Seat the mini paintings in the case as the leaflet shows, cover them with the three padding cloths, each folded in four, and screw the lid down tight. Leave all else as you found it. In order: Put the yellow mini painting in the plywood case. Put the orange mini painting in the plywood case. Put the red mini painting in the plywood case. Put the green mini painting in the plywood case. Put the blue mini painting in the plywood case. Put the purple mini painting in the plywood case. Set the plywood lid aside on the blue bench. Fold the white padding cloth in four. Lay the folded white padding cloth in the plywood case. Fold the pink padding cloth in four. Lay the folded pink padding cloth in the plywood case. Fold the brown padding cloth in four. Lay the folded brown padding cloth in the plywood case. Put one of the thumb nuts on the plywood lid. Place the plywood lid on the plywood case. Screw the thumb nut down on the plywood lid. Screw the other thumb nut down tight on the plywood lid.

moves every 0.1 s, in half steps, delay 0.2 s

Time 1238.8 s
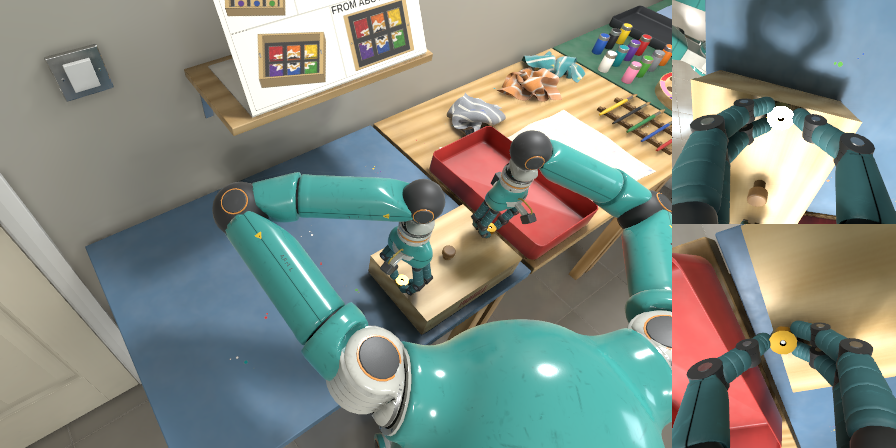C551 R595691409500600503408501461018t500480645i512514647m488514646e661664398 L539690374500600500428500569017t500516646i512483646m488481646e465640374

R500500500499570502500i500495498
R500500500499578502500
R502500501499578502500
R500500500500578500500
R500500500500578500500
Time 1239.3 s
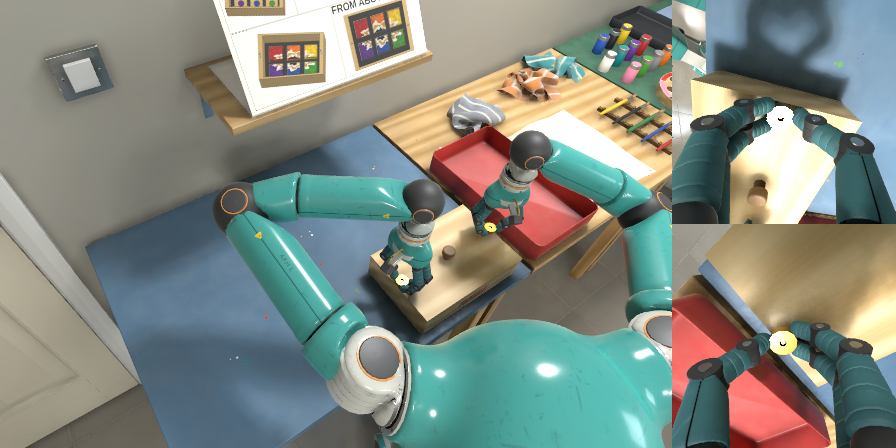C551 R595691409500600503400500505017t500480645i512514647m488514646e661664398 L539690374500600500428500569017t500516646i512483646m488481646e465640374

R500500500501578503500
R502500501501578503500
R502500501499578502500
R500500500499578502500
R500500500500578500500
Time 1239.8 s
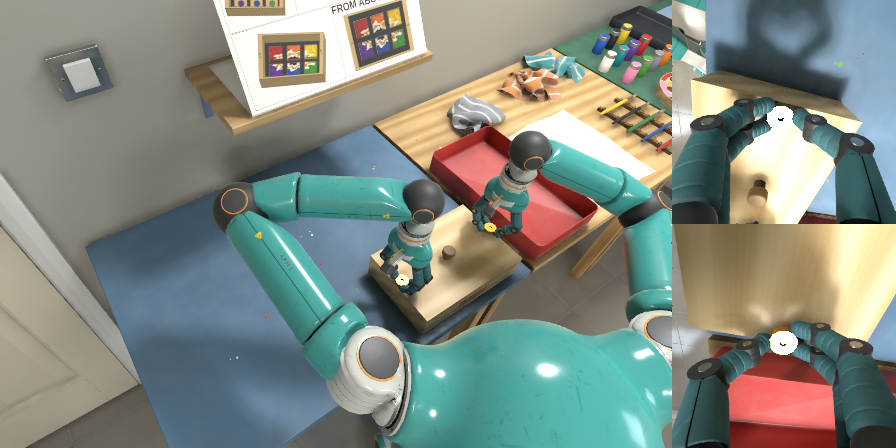C551 R595691409501600504430498572017t500480645i512514647m488514646e661663398 L539690374500600500428500569017t500516646i512483646m488481646e465640374

R500500500500578500500
R500500500499578502500
R502500501499578502500
R503500499499578502500
R501500498501578503500
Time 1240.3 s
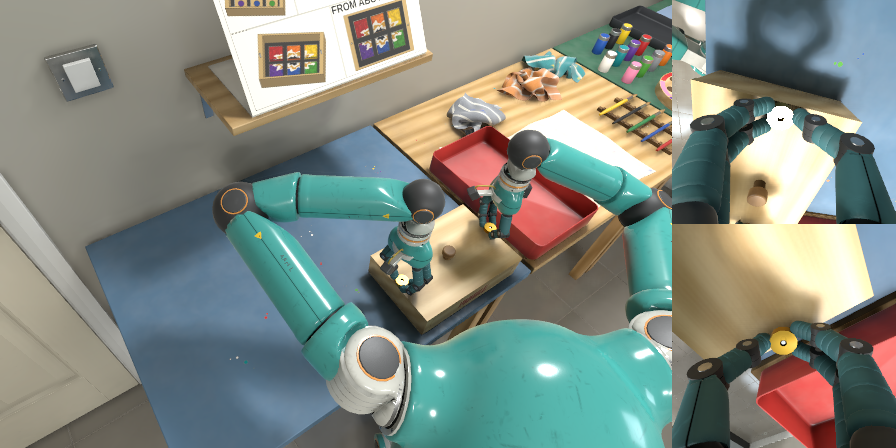C551 R595691409502600503497498600017t500480645i512514647m488514646e661663398 L539690374500600500428500569017t500516646i512483646m488481646e465640374

R500500500502578501500
R500500500500578500500
R500500500499578502500
R503500499499578502500
R501500498500564500500
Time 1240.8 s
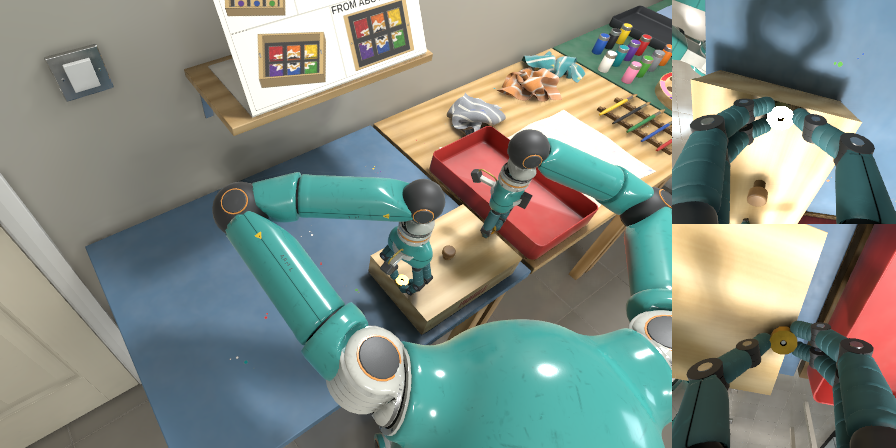C551 R595691409501600502566498575017t500480645i512514647m488514646e661662398 L539690374500600500428500569017t500516646i512483646m488481646e465640374

R500500500500532500500
hold
hold
Rt500504499i500495499
Rt500502500i500498500m500499500
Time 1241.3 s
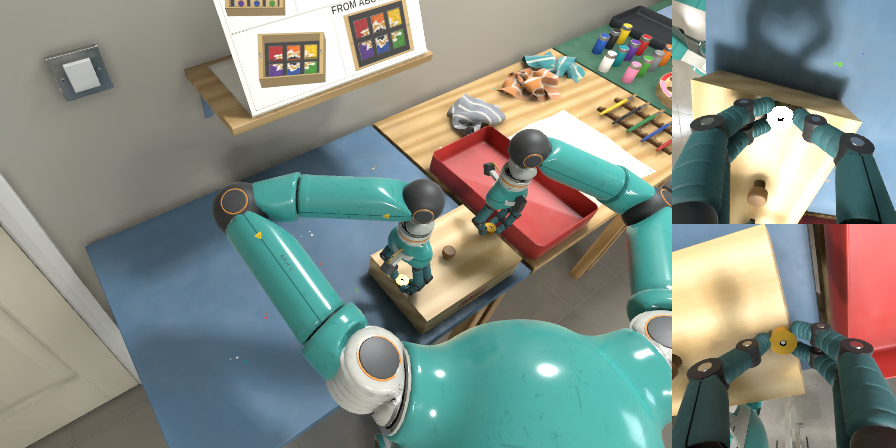C551 R595691409501600501592499540017t500480645i512514647m488514646e662662398 L539690374500600500428500569017t500516646i512483646m488481646e465640374

Rt500499500i500501500m500501500
Rt500498500i500502500m500502500
Ri500502500m500502500
Rt500499500
hold
Rt500499500
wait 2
R500500500500490500500
R500500500500464500500
R498500499501446498500
R498500499501440498500
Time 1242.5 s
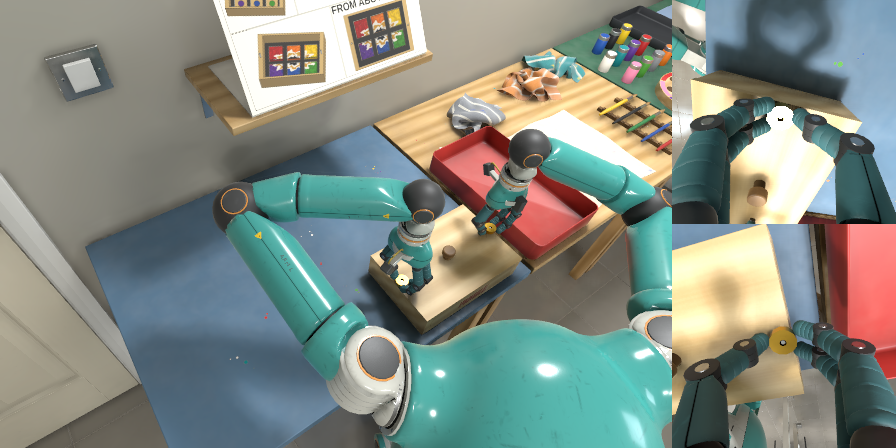C551 R595691409501600501590499543022t500477645i512517647m488517647e662662398 L539690374500600500428500569017t500516646i512483646m488481646e465640374

R500500500500440500500
R500500500500440500500
R500500500501440498500
R500500500501440498500t500502500i500500499 Lt500491496i500506499m500506499
R501502498500440500500t500503500
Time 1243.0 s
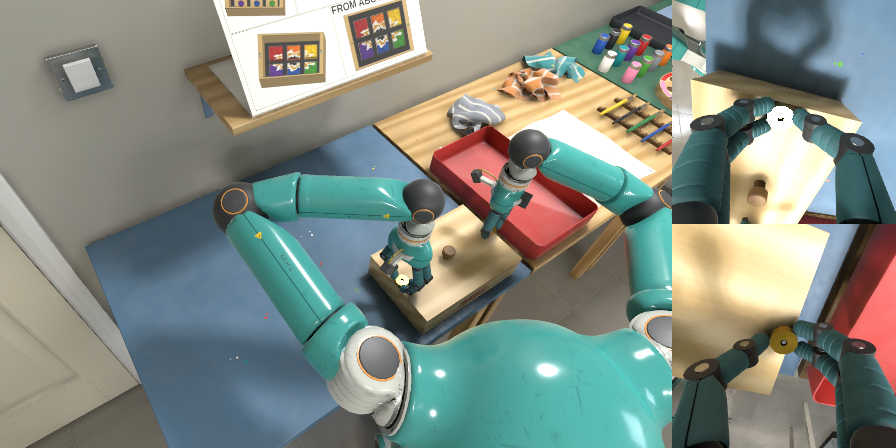C551 R595691409501600502554498584023t500477645i512517647m488517647e661663398 L539690374500600500428500569017t500516646i512483646m488481646e465640374

R501502498498440499500t500502500i500502499m500503500
R500500500499438497500i500503500 Lm500507498
R497500501501438498500
R500500500500440500500 Lm500506498
R502502501500440500500 Lt500492497i500505499m500505499
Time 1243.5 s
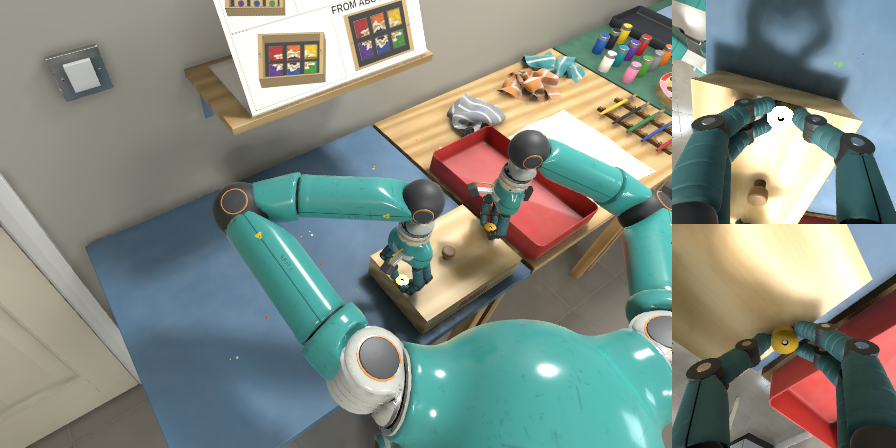C551 R595691409502600502499498600023t500479645i512519646m488519647e661663398 L539690374500600500428500569017t500516645i512483647m488481646e465640374

R502500501501440498500t500501500
R500500500501440498500
R500500500500440500500 Lt500491496i500506498m500506498
R500500500500440500500 Lt500490496i500507498m500507498
R500500500501440498500
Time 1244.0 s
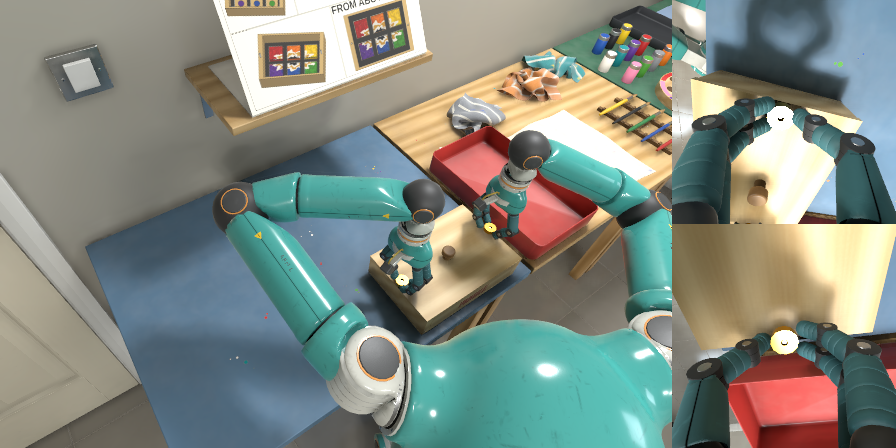C551 R595691409501600503444498583024t500479645i512520646m488520647e661664398 L539690374500600500428500569017t500516645i512483647m488481647e465640374

R499502502501440498500
R499502502501440498500
R500500500500440500500
R500500500500438500500
R500500500501438498500
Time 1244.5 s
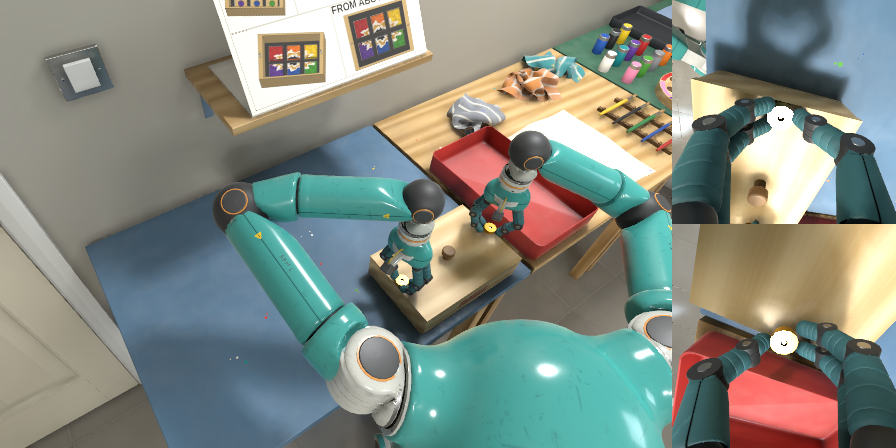C551 R595691409501600504408500539024t500479645i512520646m488520647e660665398 L539690374500600500428500569017t500516645i512483647m488481646e465640374

R500500500501440498500
R500500500500440500500
R500500500500440500500
R498500499500452500500
R498502499500476500500
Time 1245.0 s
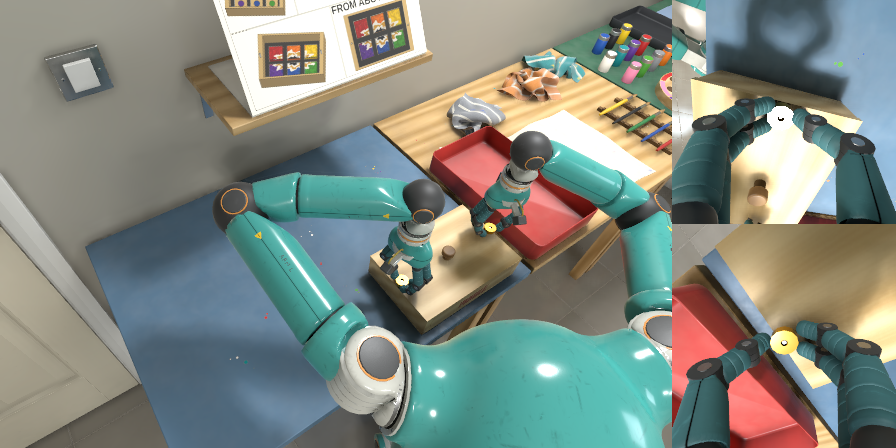C551 R595691409500600504402501482024t500479646i512520646m488520647e661666398 L539690374500600500428500569017t500516645i512483647m488481646e465640374

Rt500501499
R500500500
hold
hold
Rt500502500
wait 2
Rt500499500i500496500m500495500
hold
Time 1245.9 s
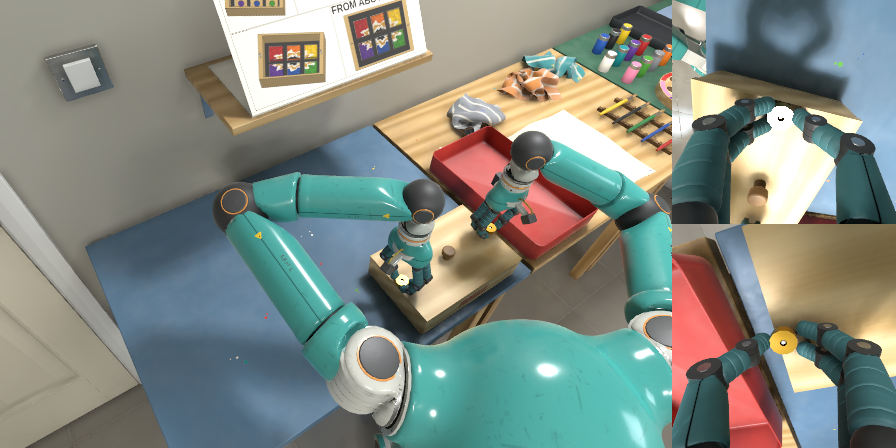C551 R595691409499600503408501461024t500479645i512520646m488520647e661666398 L539690374500600500428500569017t500516645i512483647m488481646e465640374

Ri500495500m500495500
Ri500495500m500495500
Ri500495500m500494500
Rt500501500i500499500m500499500
Rt500504499i500498499m500497498 Lt500492497i500506498m500506498
Rt500507498i500496498m500495497 Lt500493497i500505498m500505498
hold
Rt500507498i500495498
hold
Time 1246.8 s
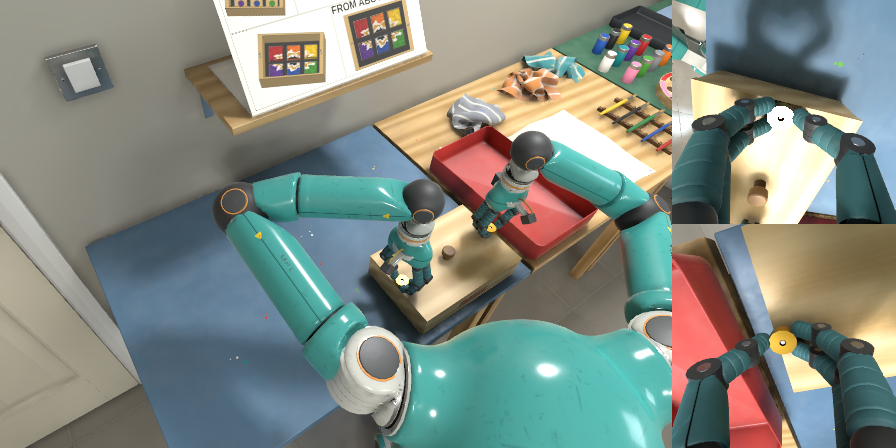C551 R595691409499600504408501461018t500480645i512514646m488514646e661666398 L539690374500600500428500569017t500516645i512483646m488481646e465640374

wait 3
R500500500500514500500
R499500502500546500500
R499500502500570500500
R500500500500576500500
R500500500499578502500
R500500500499578502500
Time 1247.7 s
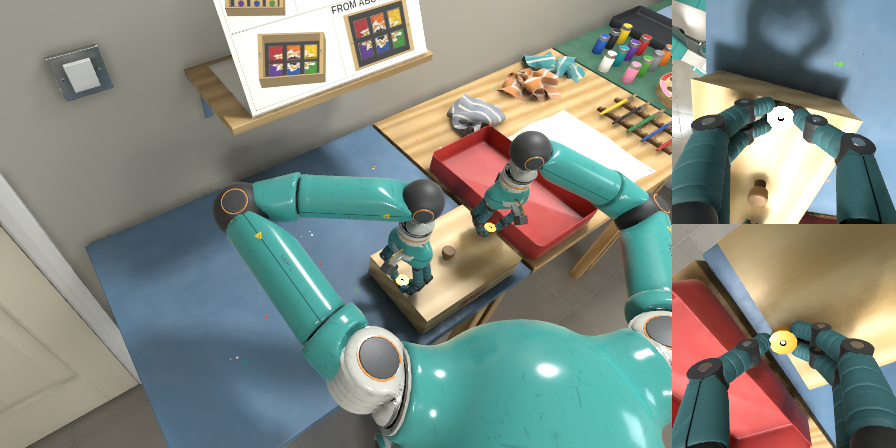C551 R595691409500600504400501490017t500480645i512514646m488514646e660666398 L539690374500600500428500569017t500516645i512483646m488481646e465640374

R500500500499578502500
R500500500500578500500
R500500500502578501500
R500500500501578503500
R500500500499578502500
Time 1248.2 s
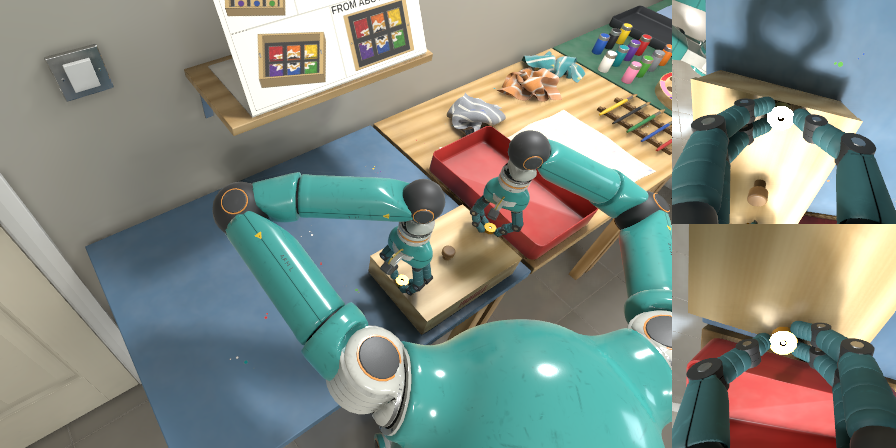C551 R595691409501600503420499560017t500480645i512514646m488514646e660665398 L539690374500600500428500569017t500516645i512483646m488481646e465640374

R500500500499578502500
R500500500499578502500
R500500500499578502500
R500500500502578501500
R500500500502578501500
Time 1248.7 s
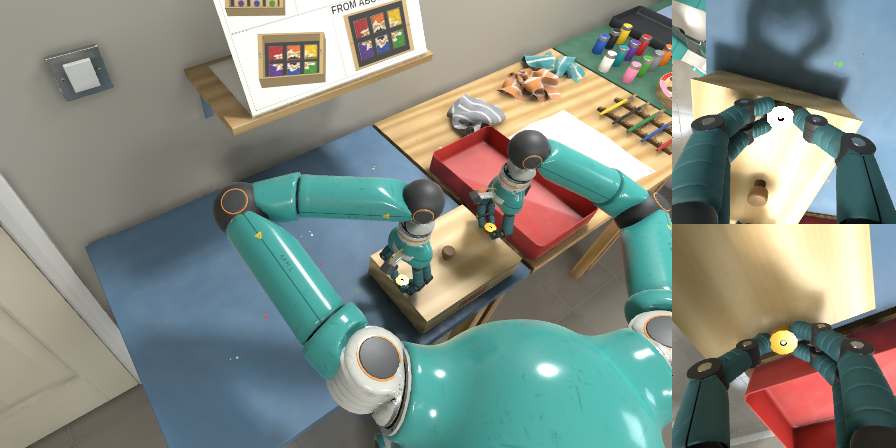C551 R595691409502600502482498598017t500480645i512515646m488514646e660665398 L539690374500600500428500569017t500516645i512483646m488481646e465640374

R500500500499578502500
R500500500499578502500
R500500500500580500500
R500500500500580500500
R500500500501578503500
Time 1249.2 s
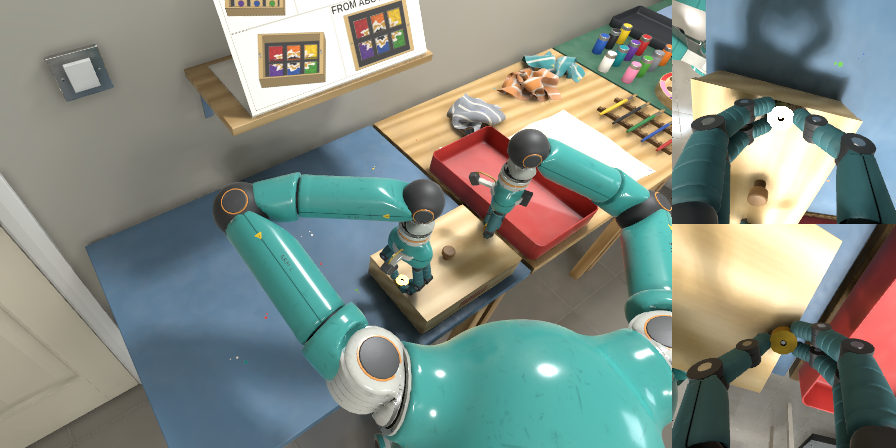C551 R595691409501600501554498584017t500480645i512515646m488514646e660664398 L539690374500600500428500569017t500516645i512483646m488481646e465640374

R500500500501562503500
R500500500500532500500
hold
hold
Rt500504499i500496499m500496499
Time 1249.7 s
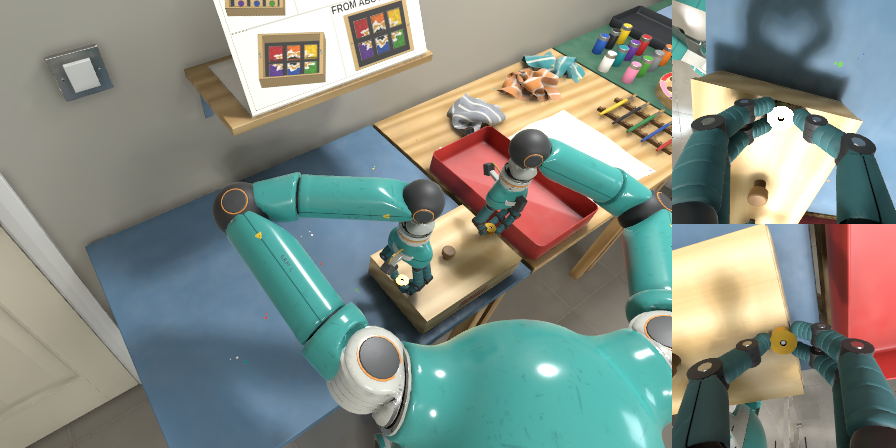C551 R595691409501600501592499540017t500480645i512515646m488514646e661664398 L539690374500600500428500569017t500516645i512483646m488481646e465640374

Rt500502500i500499500m500498500
Rt500499500i500501500m500501500
Rt500498500i500502500m500502500
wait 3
Rt500499500
hold
hold
R500500500500488500500
R500500500500464500500
R500500500500446500500t500501500
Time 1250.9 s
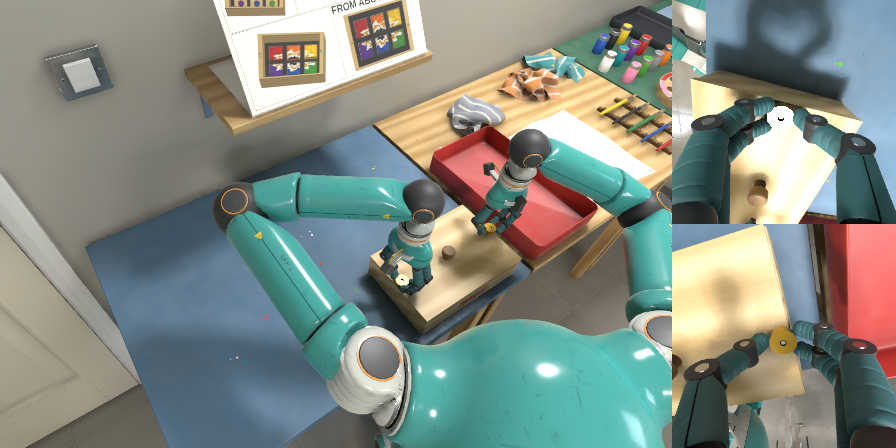C551 R595691409501600501591499541022t500477645i512517647m488516647e661664398 L539690374500600500428500569017t500516645i512483646m488481646e465640374

R500500500501440498500
R498500499501440498500
R499500497501440498500t500502500
R501500498500440500500
R500500500498440499500
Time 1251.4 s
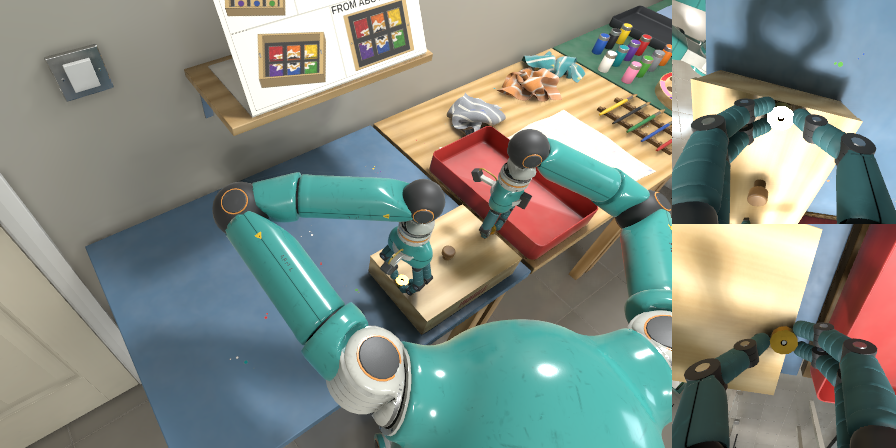C551 R595691409502600502559498581022t500478645i512517647m488517647e660664398 L539690374500600500428500569017t500516645i512483646m488481646e465640374

R499500502501440498500
R500500500501440498500i500499499
R500500500500440500500
R500502500500440500500
R500502500501440498500
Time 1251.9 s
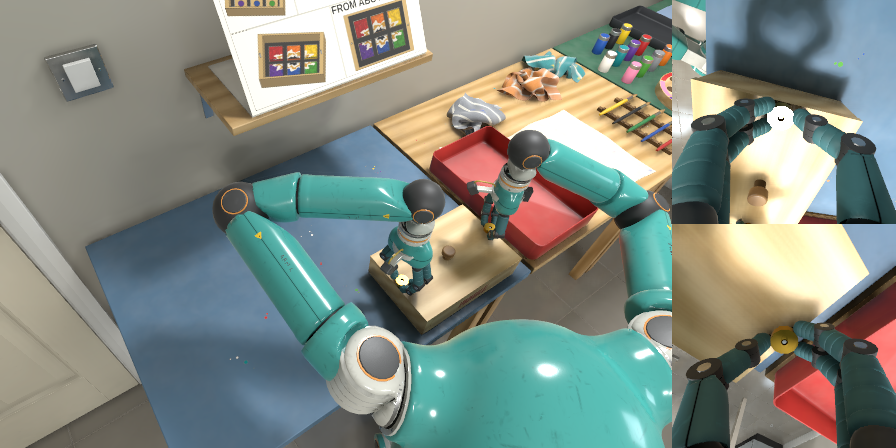C551 R595691409502600502505497600021t500479645i512517646m488517647e660665398 L539690374500600500428500569017t500516645i512483646m488481646e465640374

R500500500501440498500m500499499
R500500500501440498500
R500502500500438500500
R500502500500438500500
R502500501501440498500
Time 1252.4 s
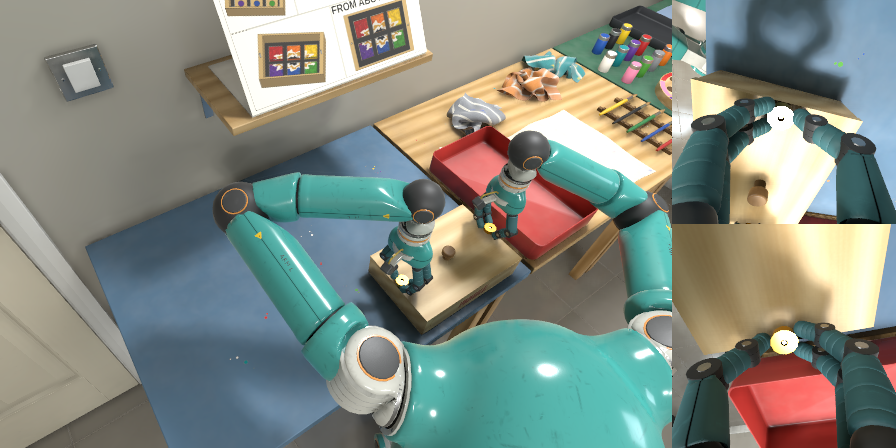C551 R595691409502600503450498586021t500479645i512517646m488517646e660665398 L539690374500600500428500569017t500516645i512483646m488481646e465640374

R501500503501440498500
R499502502501440498500t500500499
R498502499500440500500
R500500500498440499500
R500500500501440498500
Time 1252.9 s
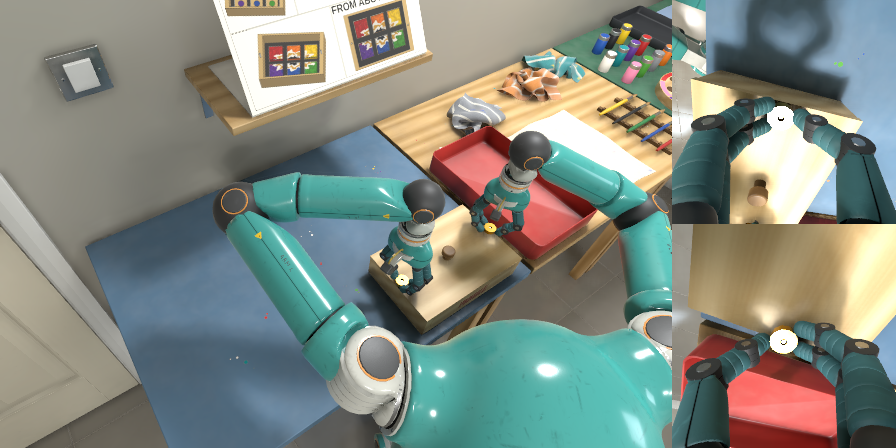C551 R595691409501600504410499545021t500479645i512517646m488516646e660666398 L539690374500600500428500569017t500516645i512483646m488481646e465640374

R500500500501440498500
R500500500500438500500t500500501
R500500500500438500500m500500501
R501500498501440498500
R501500498501452498500t500501500
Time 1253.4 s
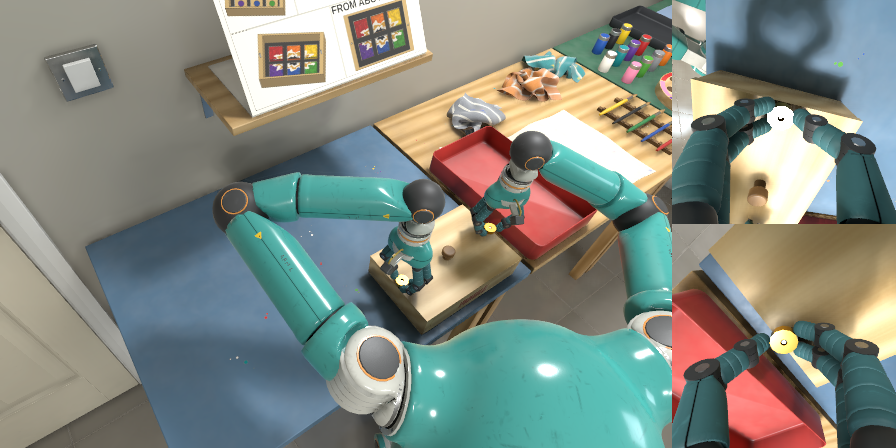C551 R595691409500600504401500488022t500478645i512517646m488516646e660667398 L539690374500600500428500569017t500516645i512483646m488481646e465640374

R500500500500476500500 Lt500494498i500506498
R500500500500494500500
hold
hold
Rm500500499
hold
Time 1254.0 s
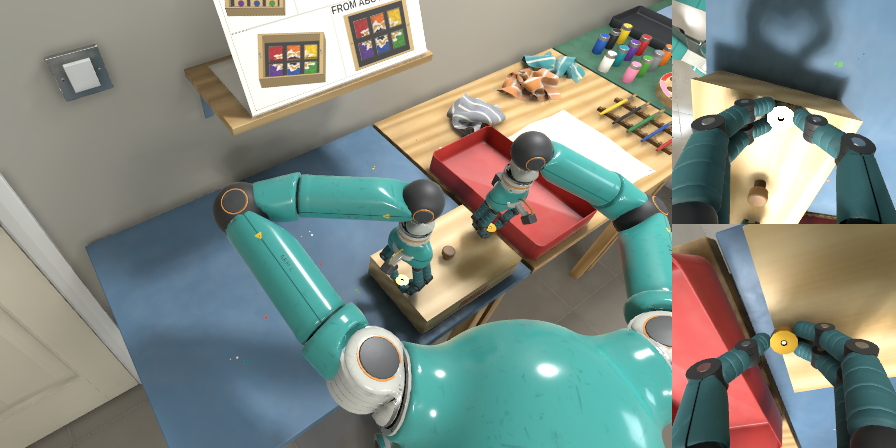C551 R595691409500600504408501461021t500479645i512517646m488516647e660667398 L539690374500600500428500569017t500517645i512484646m488481646e465640374

Rm500501499
hold
R499500502
Rm500500501
R500500500t500505500i500497501m500497501
Ri500501501
Rt500499500m500495500
Rt500502500i500499500m500499500
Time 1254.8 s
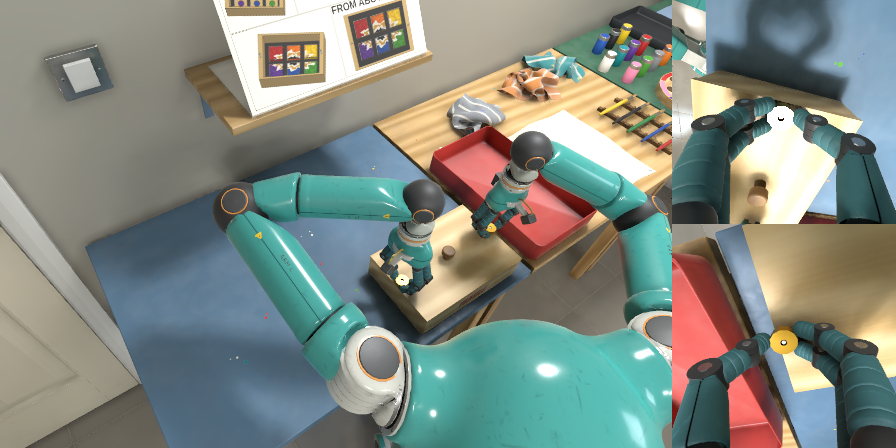C551 R595691409500600504408501461020t500480646i512517646m488516647e660667398 L539690374500600500428500569017t500517645i512484646m488481646e465640374

Rt500505498i500497499m500497498
Rt500508498i500495499m500495498
Rt500506498i500496499m500496498
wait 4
R500500500500514500500t500506498
R500500500500546500500
R500500500500570500500m500496499
R500500500499578502500m500495499
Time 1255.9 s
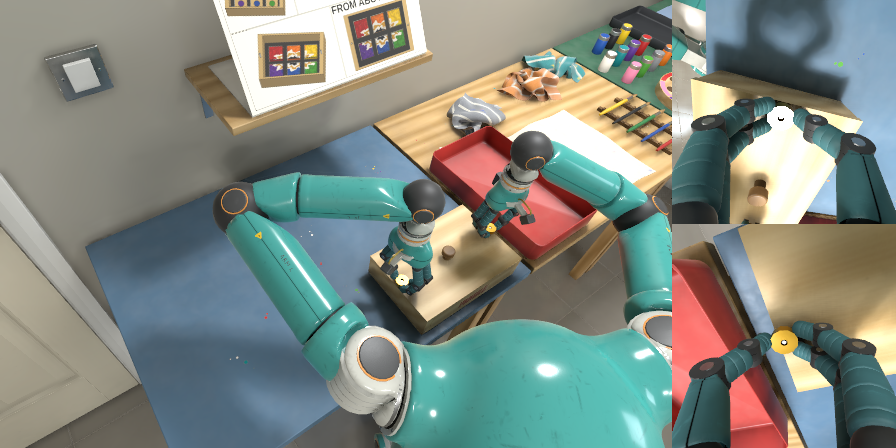C551 R595691409500600504405501469018t500481646i512516646m488515646e660667398 L539690374500600500428500569017t500517645i512484646m488481646e465640374

R500500500499578502500i500496499
R500502500499578502500
R500502500500578500500t500506498m500495498
R500500500500578500500
R498500499499578502500t500508497
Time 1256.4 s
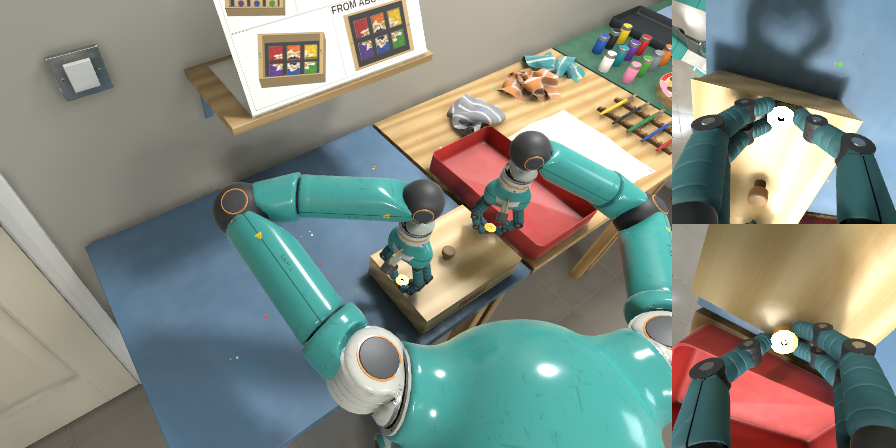C551 R595691409501600504409499541018t500481646i512516646m488515647e660666398 L539690374500600500428500569017t500517645i512484646m488481646e465640374

R498500499500474500500
Rt500509497
Rt500507498i500494498
hold
hold
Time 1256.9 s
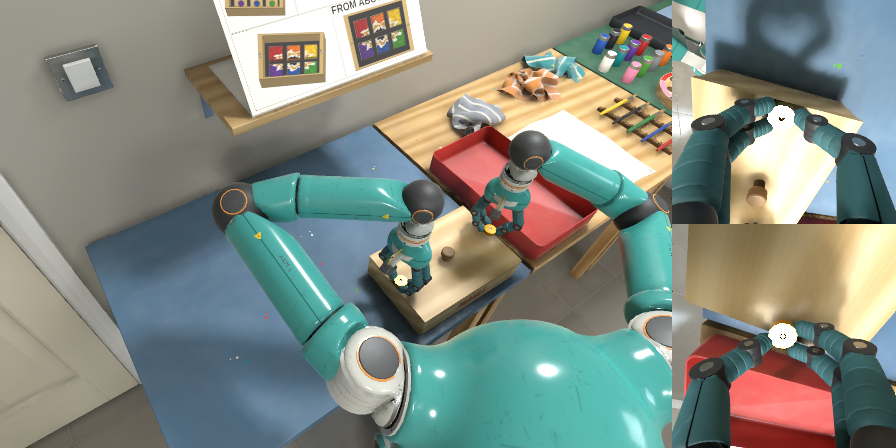C551 R596691410502600504414499551016t500481645i512517647m488511645e660666398 L539690374499600500428500569017t500517645i512484646m488482646e465640374

R500500500500500500500t500504499i500496499 Lt500491497i500507498m500505499
Rt500501500i500499500 Lt500490496i500508497
Rt500499500i500501500m500502500 Lt500489496m500506498
Rt500497500i500503500m500503500
hold
hold
Rt500501500
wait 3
R502500501500488500500
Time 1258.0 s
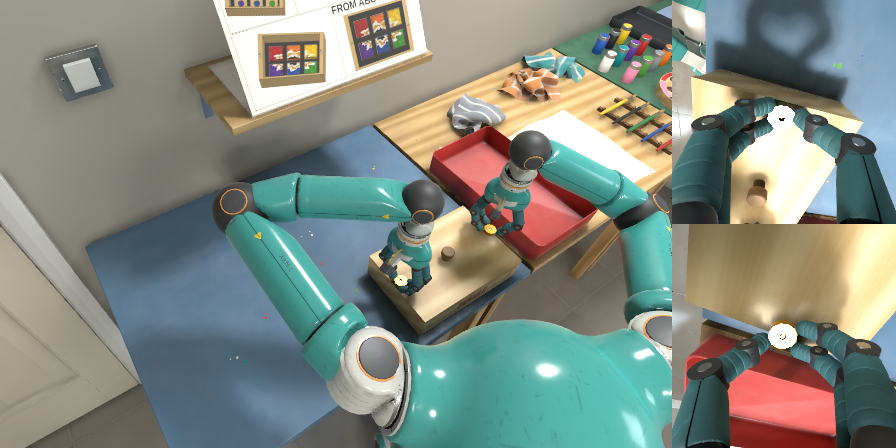C551 R595691410502600504414499551021t500479646i512520647m488513645e660666398 L539690374499600500428500569016t500517645i512484646m488483646e465640374

R500500500500464500500
R501500498501446498500m500502500
R501500498501440498500m500505501
R500500500500440500500
R502502501500440500500
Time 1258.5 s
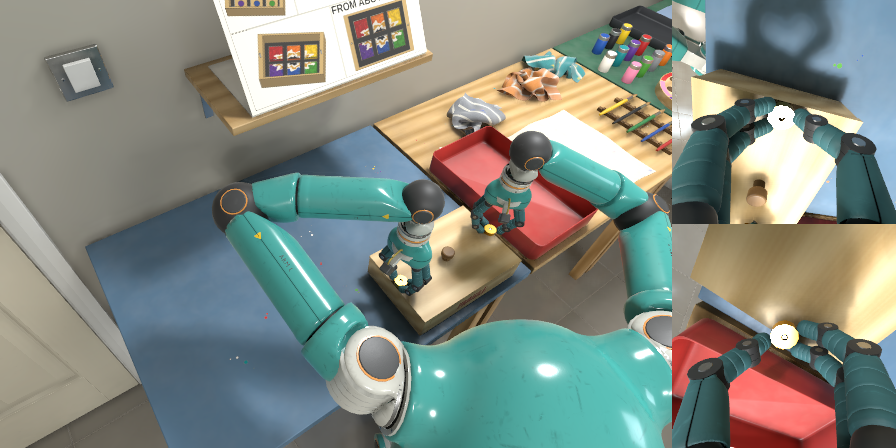C551 R595691409501600505403500524022t500479646i512521647m488514645e660666398 L539690374499600500428500569016t500517645i512484646m488483646e465640374

R503502499501440498500
R501500498501440498500
R501502498499438497500i500498500
R502502501498450499500
R502502501500476500500
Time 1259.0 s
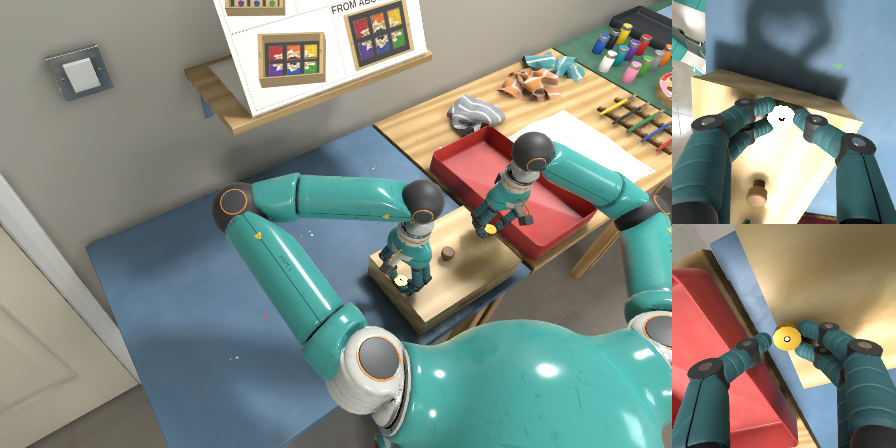C551 R595691409500600505406502466024t500479646i512522647m488518646e661667398 L539690374499600500428500569016t500517645i512484646m488483646e465640374

Ri500498499
hold
Ri500498499
Ri500498500
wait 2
Rt500506500i500499500m500502501
Ri500501500
Rt500506500
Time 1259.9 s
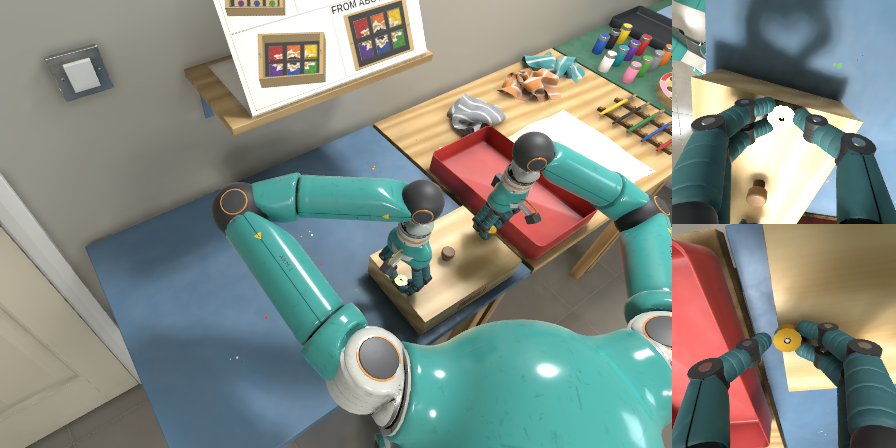C551 R596691409500600504413502451024t500479646i512521647m488518646e661667398 L539690374499600500428500569016t500517645i512484646m488483646e465640374

R500500500t500502499i500499500m500499500
Rt500504498i500496499m500497499
Rt500507497i500494499m500494499
Rm500495498
Ri500494499
Rt500506498i500495499m500497499
Rt500505498i500496499
Rm500498500
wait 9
R500500500500504500500
R500500500500512500500
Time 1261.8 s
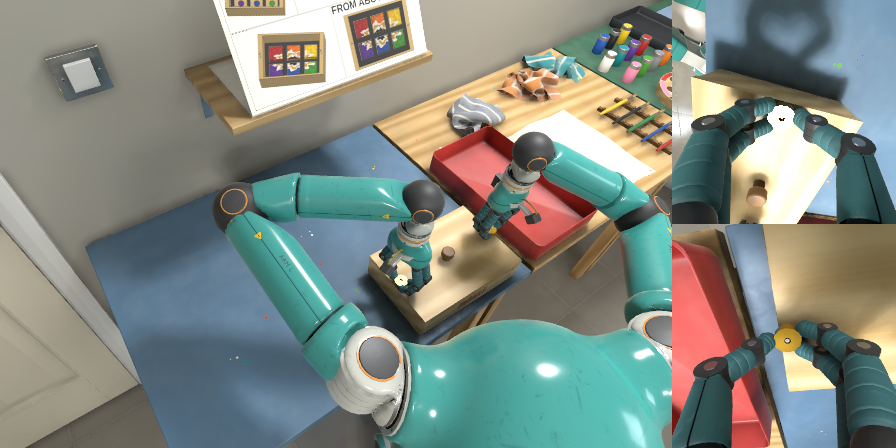C551 R596691409500600504413502451018t500484646i512520647m488518646e661667398 L539690374499600500428500569016t500517645i512484646m488483646e465640374

R499500502500518500500
R499500502500520500500
R500500500500522500500
R500500500500522500500t500506498m500497499
R500500500500522500500t500507498i500495499
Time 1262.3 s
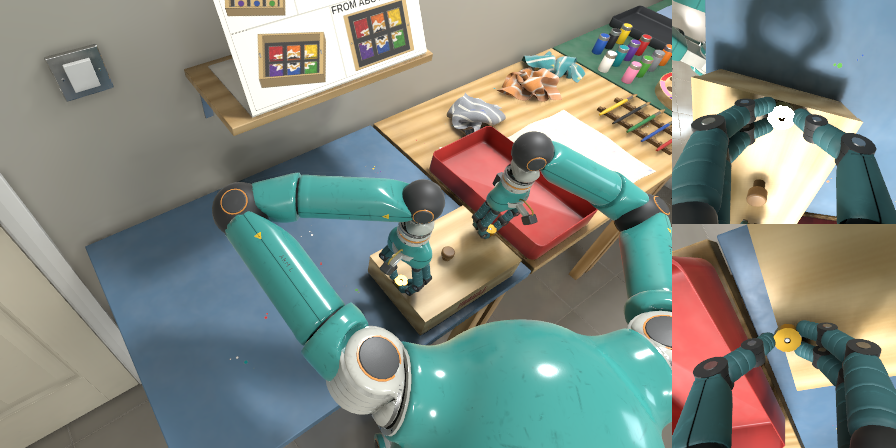C551 R596691409500600504407502464018t500484646i512520647m488518646e661667398 L539690374499600500428500569016t500517645i512484646m488483646e465640374

R500500500500522500500
R500500500500520500500
R499500502499520502500t500507497m500497499
R500500500499522502500
R502500501502522501500
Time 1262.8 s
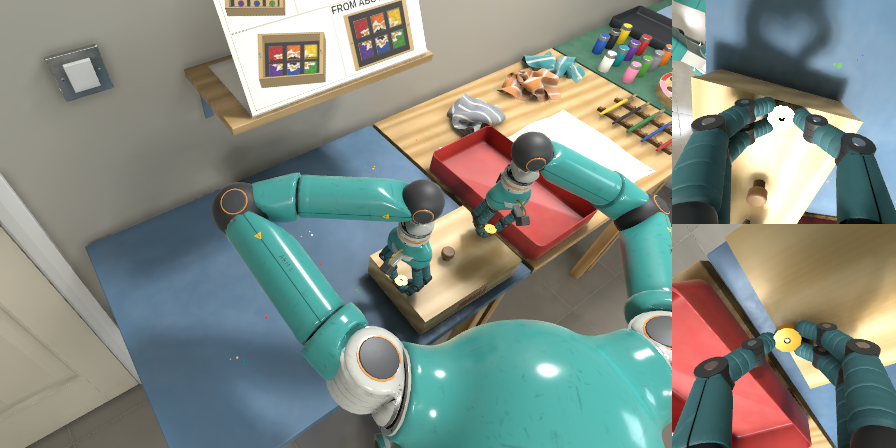C551 R596691409501600504401501484018t500484646i512520647m488517646e661666398 L539690374499600500428500569016t500517645i512484646m488483646e465640374

R499500502500492500500
hold
hold
R500500500
hold
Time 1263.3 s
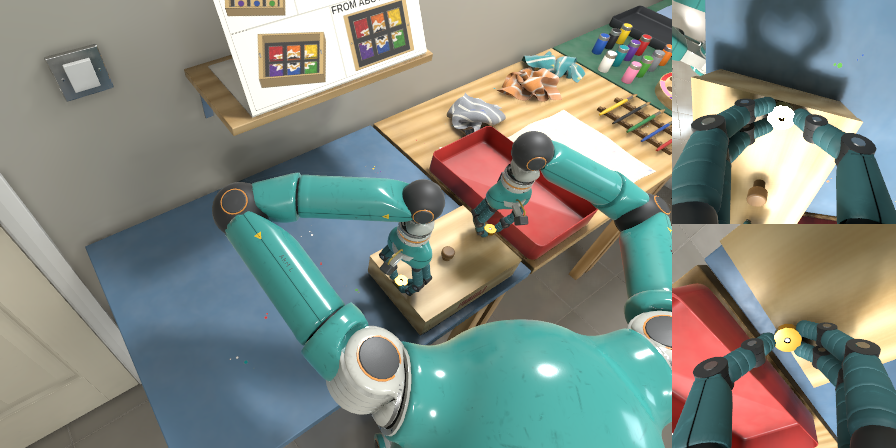C551 R596691409500600504401501487018t500484646i512520647m488517646e661666398 L539690374499600500428500569016t500517645i512484646m488483646e465640374

Rt500504499i500497499m500498500
Rt500501500i500499500m500499500 Li500508497m500505499
Rt500499500i500501500m500501500
Rt500497500i500503500m500503500
hold
hold
Rm500500499
Rm500499500
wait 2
R500500500500494500500
R500500500500480500500
R500500500500470500500t500498500
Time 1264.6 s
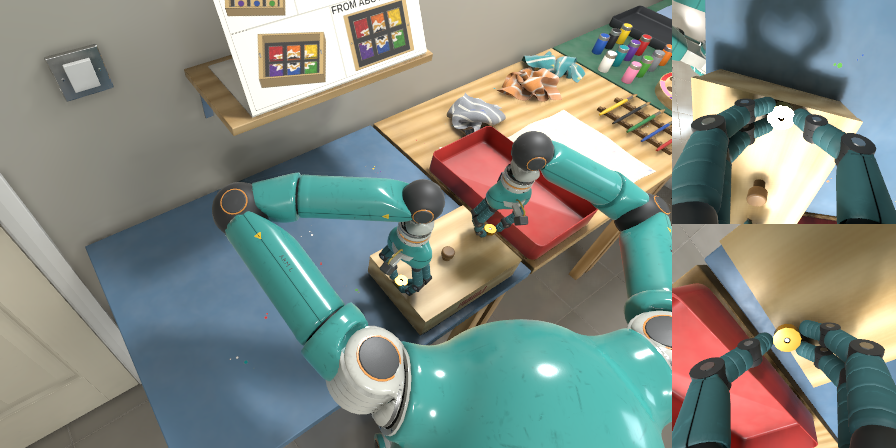C551 R596691409500600504401501486023t500481646i512523647m488519647e661666398 L539690374499600500428500569016t500517645i512484646m488482646e465640374

R500500500500468500500i500498500m500501500
R500500500500466500500
R500500500501466498500i500498500
R500500500501474498500
R500500500500488500500
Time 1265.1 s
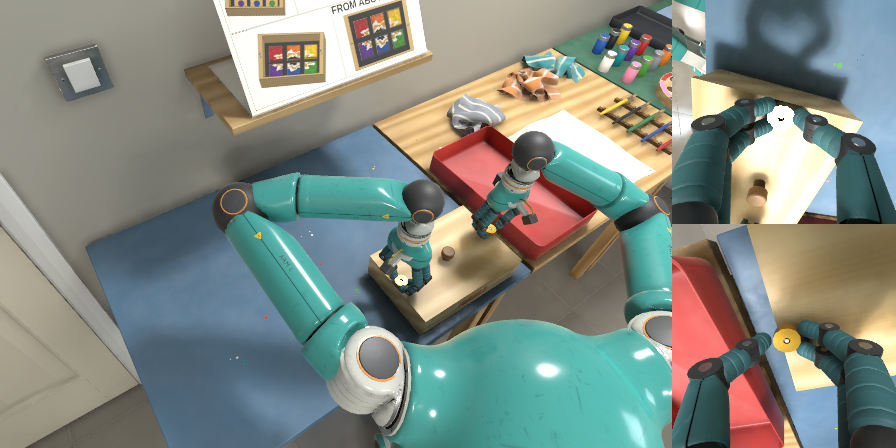C551 R595691409500600504409501458025t500479646i512521647m488520647e661667398 L539690374499600500428500569016t500517645i512484646m488482646e465640374

hold
hold
R501500503500500500500
hold
hold
Ri500499500
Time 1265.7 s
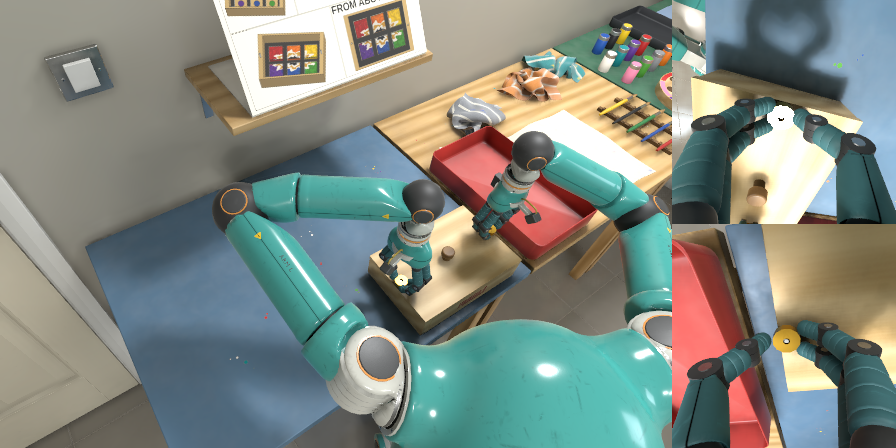C551 R595691409500600504413502451025t500479646i512521647m488520647e661667398 L539690374499600500428500569016t500517645i512484646m488482646e465640374

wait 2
Rt500506500i500494500m500495500
Ri500499500
Rt500506500m500495500
Rt500503499i500496499m500498499
Rt500508496i500491497m500494497
Rt500511495i500489497m500492497
hold
Rm500492498
